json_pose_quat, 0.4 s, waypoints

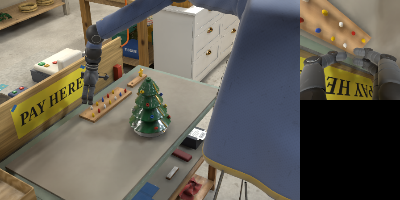R 952 -217 84, 8 21 -97, -51 85 14, 15, tips 0 -19 159, 15 18 160, -15 18 160. Base. Camera -152 899 1070, 46 -70 -54, -85 -53 -3
{"arm": {"position": [0.952, -0.217, 0.084], "rotation": [0.069, -0.260, 0.959, 0.090], "gripper": 0.015, "thumb": [0.000, -0.019, 0.159], "index": [0.015, 0.018, 0.160], "middle": [-0.015, 0.018, 0.160]}, "base": [0.000, 0.000, 0.000]}

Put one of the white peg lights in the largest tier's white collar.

{"arm": {"position": [0.963, -0.224, 0.057], "rotation": [0.073, -0.252, 0.961, 0.088], "thumb": [0.000, -0.019, 0.158]}}
